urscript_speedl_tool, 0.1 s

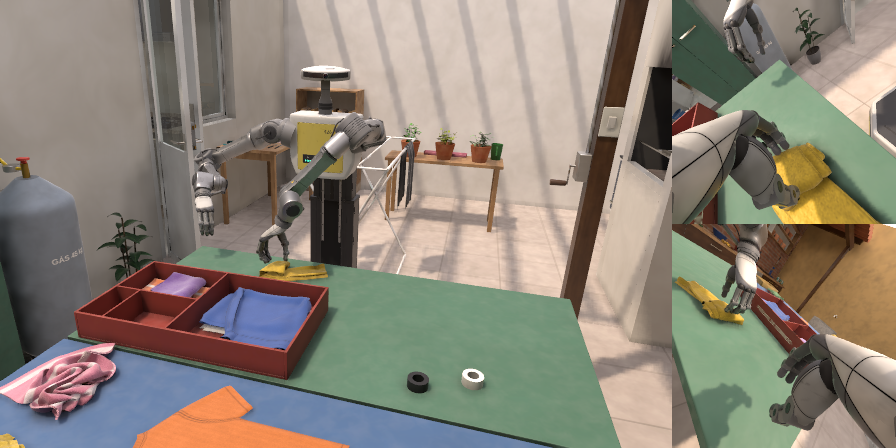R -501 693 1794, 7 97 -25, 25 -26 -93, 40, tips 14 23 134, 25 79 135, 7 79 136, -11 79 131. L -208 733 1635, 18 98 -5, 94 -19 -29, 55, tips 13 -16 134, 25 -87 135, 7 -87 135, -11 -87 131. Base. Camera 1595, 1 34 94, 100 -2 0

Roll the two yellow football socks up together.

speedl(in_tool([0.000, 0.000, 0.000, 0.00, 0.00, 0.00]), a=5) # right
rq_move(157) # right
set_thumb([0.000, 0.000, 0.000]) # right
set_index([0.000, 0.000, 0.000]) # right
set_middle([0.000, 0.000, 0.000]) # right
set_ring([0.000, 0.000, 0.000]) # right
speedl(in_tool([0.000, -0.098, -0.001, -0.35, -0.02, 0.23]), a=5) # left
rq_move(129) # left
set_thumb([0.004, 0.010, 0.001]) # left
set_index([0.000, 0.000, 0.000]) # left
set_middle([0.000, 0.015, 0.000]) # left
set_ring([0.000, 0.000, 0.000]) # left
set_base([0.000, 0.000, 0.00])
